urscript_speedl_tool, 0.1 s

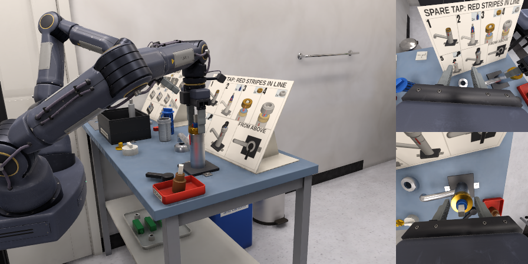R -14 240 943, 0 100 0, 44 0 -90, 60. L -89 148 1155, 76 64 10, 13 0 -99, 44. Base. Camera 377, -1 26 97, 100 4 0

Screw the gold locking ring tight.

speedl(in_tool([0.000, 0.000, 0.000, 0.00, 0.00, 0.00]), a=5) # right
rq_move(210) # right
speedl(in_tool([0.000, 0.000, 0.000, 0.00, 0.00, 0.00]), a=5) # left
rq_move(152) # left
set_base([0.000, 0.000, 0.00])
